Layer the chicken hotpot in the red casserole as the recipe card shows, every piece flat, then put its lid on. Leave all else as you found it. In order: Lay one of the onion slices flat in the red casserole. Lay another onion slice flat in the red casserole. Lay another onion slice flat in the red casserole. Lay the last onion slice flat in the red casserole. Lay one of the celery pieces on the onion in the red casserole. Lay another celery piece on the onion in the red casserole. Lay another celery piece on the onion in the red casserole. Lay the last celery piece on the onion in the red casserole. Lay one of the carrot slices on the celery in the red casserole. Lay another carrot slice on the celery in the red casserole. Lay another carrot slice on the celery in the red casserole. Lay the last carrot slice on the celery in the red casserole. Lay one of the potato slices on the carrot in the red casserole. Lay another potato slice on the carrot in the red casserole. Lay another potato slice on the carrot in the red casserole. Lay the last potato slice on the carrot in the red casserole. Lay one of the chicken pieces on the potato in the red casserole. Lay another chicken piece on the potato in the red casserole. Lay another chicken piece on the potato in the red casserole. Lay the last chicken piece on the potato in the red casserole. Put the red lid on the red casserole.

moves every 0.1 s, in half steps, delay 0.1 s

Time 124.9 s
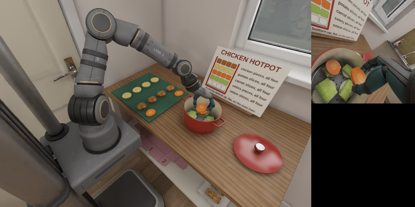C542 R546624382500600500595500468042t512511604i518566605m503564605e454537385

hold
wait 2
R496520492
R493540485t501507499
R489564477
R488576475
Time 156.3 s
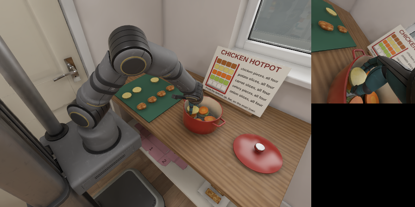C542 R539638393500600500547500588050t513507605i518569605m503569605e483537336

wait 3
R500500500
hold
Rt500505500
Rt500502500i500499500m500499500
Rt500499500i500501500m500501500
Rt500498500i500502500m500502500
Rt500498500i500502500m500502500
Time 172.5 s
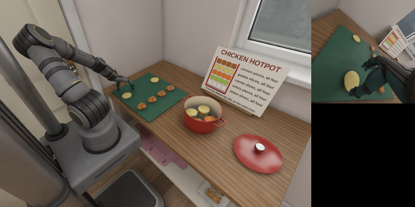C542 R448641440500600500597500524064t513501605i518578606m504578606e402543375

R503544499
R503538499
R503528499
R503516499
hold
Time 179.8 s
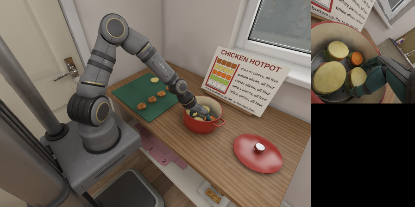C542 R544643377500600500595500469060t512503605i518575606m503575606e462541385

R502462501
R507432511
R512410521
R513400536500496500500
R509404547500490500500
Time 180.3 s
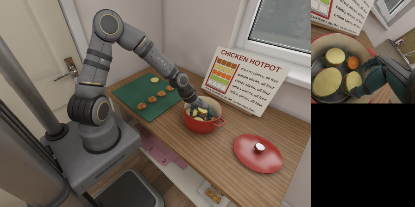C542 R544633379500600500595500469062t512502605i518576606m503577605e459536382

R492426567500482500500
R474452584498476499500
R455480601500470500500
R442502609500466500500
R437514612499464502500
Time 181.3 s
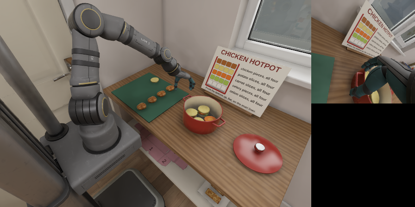C542 R528622418500600500600500509062t512502605i518576606m503577605e445532380

R436520613500462500500
R436520613500462500500
R436520613502462501500
R434520613502464501500
R434520613502464501500
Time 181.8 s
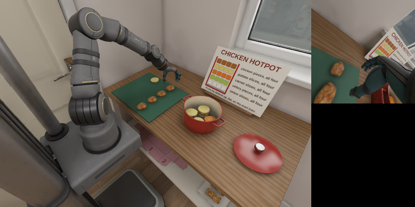C542 R513627442500600499593500537062t512502605i518576606m503577605e443536386

R434520613502464501500
R435522611501464503500
R435524609499466502500
R442530603500472500500
R448538592502480501500
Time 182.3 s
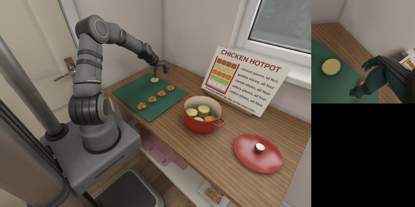C542 R499632467500600499580501560062t512502605i518576606m503577605e444543393

R462542567
R475540542502496501500
R489528520
hold
hold
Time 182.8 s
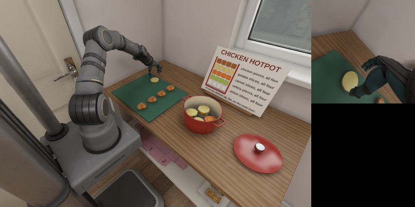C542 R491640481500600499575500567062t512502605i518576606m503577605e443553400

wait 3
R501498496
hold
R503498497
hold
R503498499
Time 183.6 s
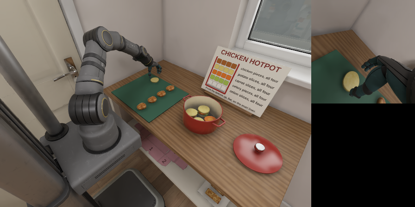C542 R491640481500600500575500567062t512502605i518576606m503577605e443553401

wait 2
R501514498t501497500i500503500m500503500
R501530498
R501544498m500502500
R502544501
R503538499
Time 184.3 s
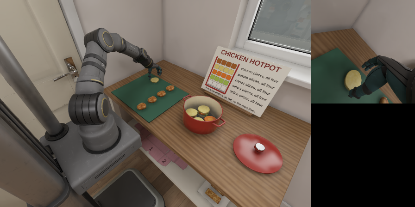C542 R491644481500600500575500567067t513499605i518579606m503579606e443555402

R503528499
R501516498
hold
hold
hold
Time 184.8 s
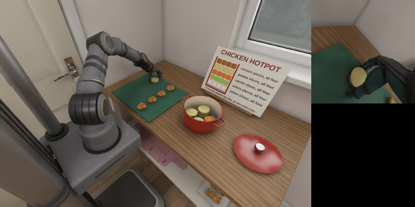C542 R491650481500600500575500567068t513499605i518579606m503579605e443559404

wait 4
R500502500
hold
hold
Rm501500500
hold
Rt500505500i500496500m501494500
R501500498t500510500i500491500m500489500
Rt500511500i500490500m500488500
Rt500510499i500491499m500489500
Rt499500500i500502500m500501500
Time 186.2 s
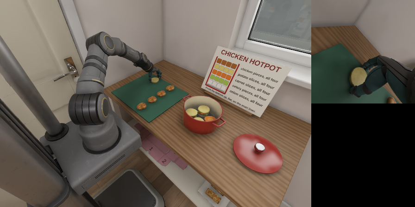C542 R491650481500600500575500567055t513505605i518573606m504572605e442559404

Rt500505500i499500500m500500499
Rt500506500
Rt500508500i500497500m500497500
Rt500506500i500496500
Rm500495500
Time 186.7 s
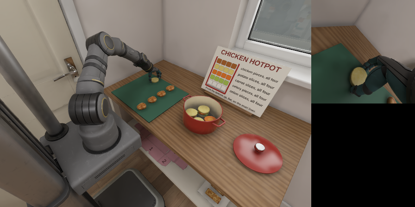C542 R490650481500600500575500567054t513507605i518573606m503573605e442559404

Rt500506500
R503500499i500496500
R503490499m500496500
R503474499
R506446494
R512422483500498500500
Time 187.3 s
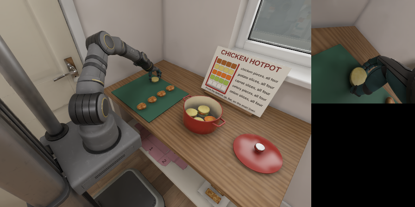C542 R491648481500600500575500567053t513507605i518572606m503572605e443558403

R526412462500496500500
R545418435500492500500
R563436416500488500500
R579454404500484500500
R588468403499482502500
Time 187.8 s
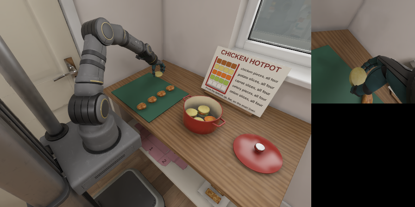C542 R499632470500600500571500570052t513507605i518572606m503571605e447544394

R593476401499480502500
R593478401499480502500
R593478401500480500500
R592478398500480500500
R587478392500482500500
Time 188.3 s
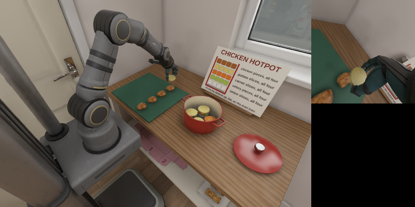C542 R518627449500600500560500580052t513507605i518572606m503571605e465535376

R582478389500482500500
R575478384500482500500
R570478382500480500500
R565478378500480500500
R561478377500480500500e527514389
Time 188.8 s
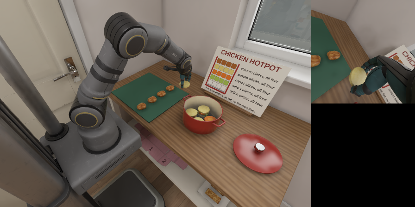C542 R534623425500600500548500588052t513507605i518572606m503571605e479534354

R558478374500482500500e519518395
R558480374499482502500e514522403
R560482375499482502500e511526417
R559492383500484500500e513530431
R559508395500488500500
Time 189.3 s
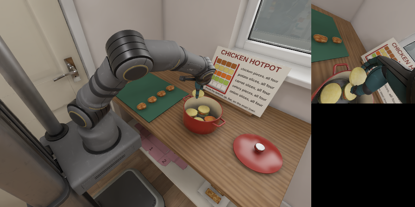C542 R546618398500600500535500594052t513507605i518572606m503571605e483538332

R549526419
R535538448
R519536475
R508524490
hold
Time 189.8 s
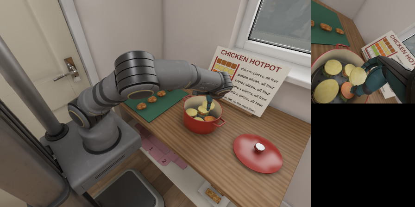C542 R554624385500600500531500595052t513507605i518572606m503571605e487545324

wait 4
R499498502
hold
hold
R509516499
R517536493
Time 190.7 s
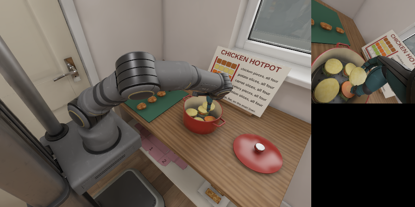C542 R555624385500600500531500595052t513507605i518572606m503571605e487545324

R525558489
R525570488
R520568490
R515562493
R508548496
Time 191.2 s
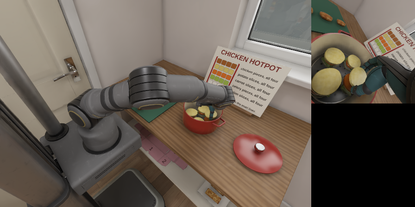C542 R559637382500600500531500595052t513507605i518572606m503571605e493553323

R503534499
R500518500
hold
hold
R500500500
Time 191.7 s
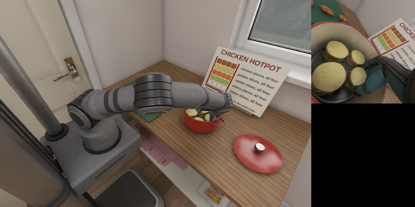C542 R560643382500600500531500595052t513507605i518572606m503571605e495557323

hold
Rt500505500
Rt500502500i500499500m500499500
Rt500499500i500501500m500501500
Rt500499500i500502500m500502500
Rt500498500i500502500m500502500
Rt500497500i500503500m500503500
hold
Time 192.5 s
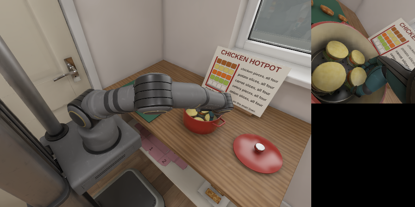C542 R560643382500600500531500595056t513505605i518574606m503573605e495557323

Rm500503500
R500496500
R500480500
R497458503
R487424508
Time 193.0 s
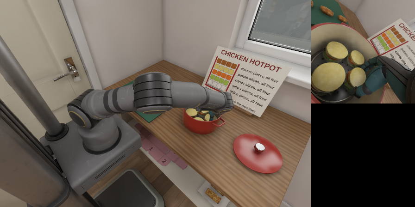C542 R560641382500600500531500595061t513503605i518576606m503576605e495557323

R474400514500496500500
R457394521500490500500
R440406528500482500500
R415438539499472502500
R393468546499462502500
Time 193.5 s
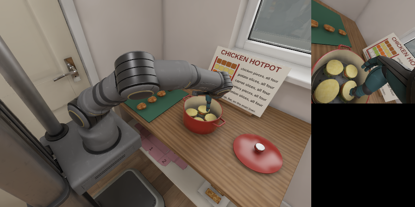C542 R552622386501600500525500597061t513503605i518576606m503576605e487545324

R379498552501458503500
R373516552502456501500
R370524553502454501500
R370526553499454502500
R370526553499454502500
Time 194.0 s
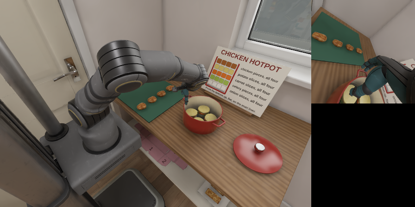C542 R526622397501600500494500600061t513503605i518576606m503576605e480539323

R371528551499456502500
R371528551500456500500
R371528551500456500500
R372528554500454500500
R373530552501456503500
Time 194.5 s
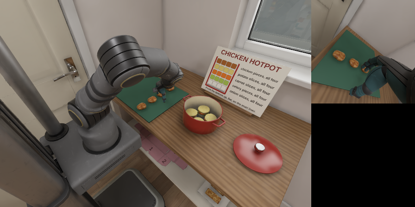C542 R497628408501600500462501592061t513503605i518576606m503576605e481538326

R380536548501464503500
R390542543501472503500
R419546532500484500500
R449546521500492500500
R476532509
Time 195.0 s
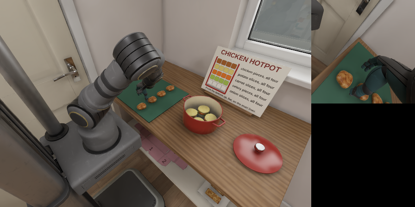C542 R474637417500600500442500581061t513503605i518576606m503576605e486540336

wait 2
R500500500
hold
R501502498t500502500i500498500m500497500
R502512488500494500500t500503500i500499500m500499500
R503524478500488500500t500507500i499496500m500498500
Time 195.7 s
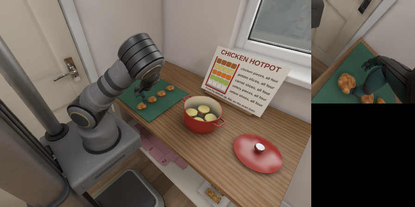C542 R472640418500600500442500581061t513503605i518576606m503576605e488542339

R504538476500484500500t500499500i500501500
R501546484500484500500t500503500i500498500m500498500
R501542492t500499500
R501534496i500499500
hold
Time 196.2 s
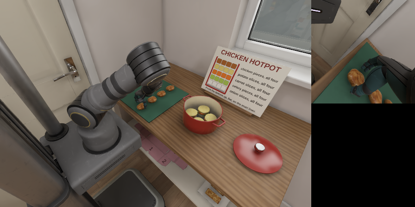C542 R473647414500600500434500575054t513506605i518573606m503573605e493547339

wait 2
R500500500
hold
Rt500502500i500498500m500497500
Rt500508500i500493500m500491500
Rt500511500i500489500m500488500
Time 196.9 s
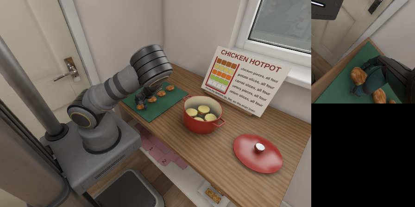C542 R473650414500600500434500575053t513507605i518572606m503572605e494548340

Rt500511500i500489500m500489500
Rt500501500i500495500m500499500
Rm500498499
Rt500504499i500497499m500497499
Rt500507499i500496499
Rt500509499i500496499m500496499
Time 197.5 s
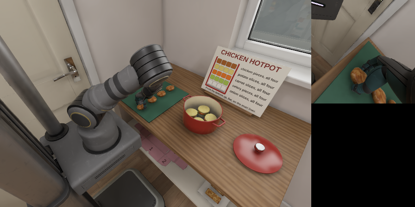C542 R473650414500600500434500575040t513511605i518563606m503565606e494548340

hold
Rm500496499
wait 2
R502482501
R504460499
R514432496500504500500
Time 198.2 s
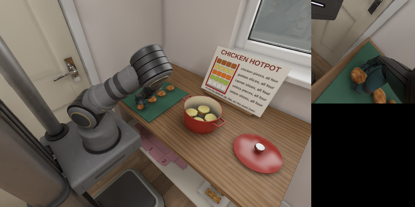C542 R473649414500600500434500575038t513512605i518562605m503564605e494548340

R529416491500510500500
R556414479499520502500
R582426471499532502500
R603444463499540502500
R613460460500544500500
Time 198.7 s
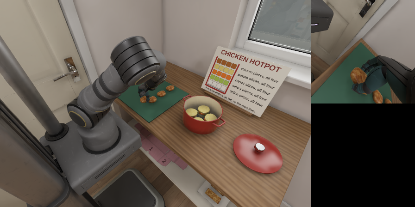C542 R480634411500600500442500581038t513512605i518562605m503564605e485540330

R615468459500546500500
R615472459500548500500
R618474458500548500500
R618476458500546500500i500496500m501495499
R618476458500546500500
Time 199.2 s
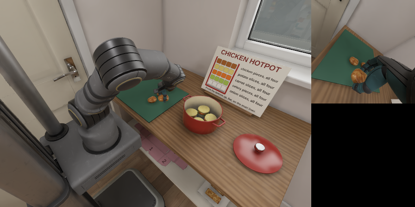C542 R505626403499600500472500596036t513514605i518561605m503564605e479538323

R617476460500546500500
R617474460499546497500
R617474460499546497500
R617476460499546497500
R618482458500544500500
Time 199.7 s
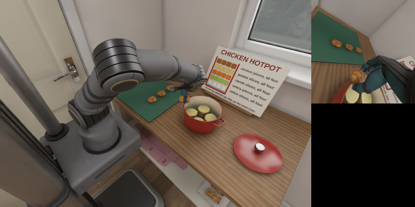C542 R530621394500600500506500600036t513514605i518561606m504563605e479538322

R610496462500536500500
R599512464500526500500
R570528475
R543536485
R519530494499502497500
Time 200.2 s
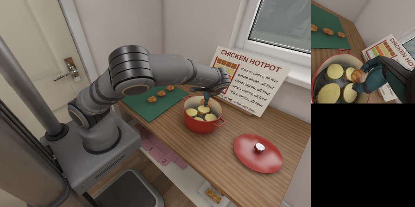C542 R552621386499600500530500595036t513513605i518561606m504563605e485543324

hold
hold
hold
hold
R508514496
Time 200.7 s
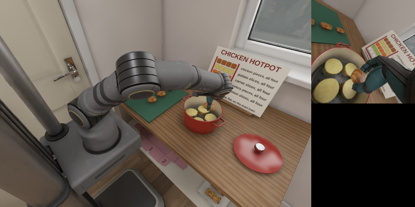C542 R555625385500600500531500595036t513513605i518561606m504563605e487545324

R518530491
R525550488
R528558486
R520558490
R513552492
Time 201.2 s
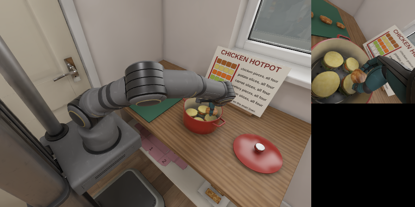C542 R559633383500600500531500595036t513514605i518561606m504563605e491550323

R507540498
R503530499
hold
R500506500
Rt501507499
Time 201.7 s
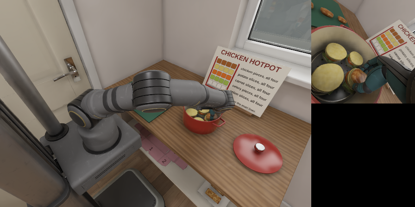C542 R560640382500600500531500595036t513513605i518561606m504563605e495555323

hold
hold
Rt500504500i500498500m500498500
Rt499500500i500499500m500501500
Rt499499500i500501500
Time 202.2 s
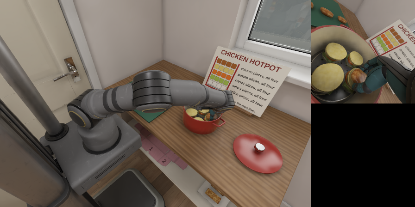C542 R560640382500600500531500595036t514513605i518561606m504563606e495556323

Rt500498500i500502500m500502500
Rt500498500i500503500m500502500
Rt500497500i500503500m500503500
Rt500496500i500507500m500505500
Rt500498500m500504500
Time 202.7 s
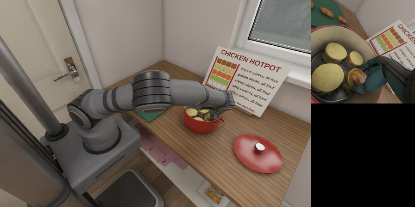C542 R560640382500600500531500595043t513510605i518564606m504567606e495555323

hold
hold
R500492500t500501500
R499476502
R494448504
R482422511
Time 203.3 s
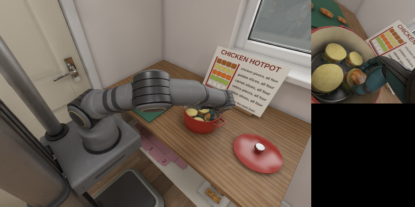C542 R560639382500600500531500595048t513509605i518569606m504570606e494555323

R466408518500494500500
R452408528500486500500
R436428539500478500500
R417456552499470502500
R403486562501466503500
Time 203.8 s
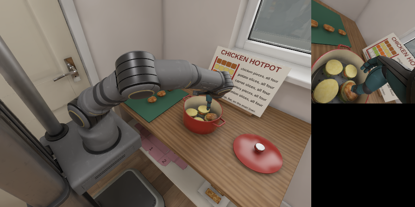C542 R552622386501600500525500597048t513509605i518569606m504570606e486544324

R395508566501462503500
R393520567500462500500
R392526569500462500500
R391526571500462500500
R393528571501462503500
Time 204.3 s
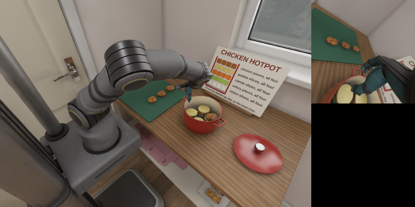C542 R530622400501600500499500600048t513509605i518569606m504570606e483540326

R394528569499462502500
R392528569500462500500
R392528569500462500500
R392530569502462501500
R399534567502466501500
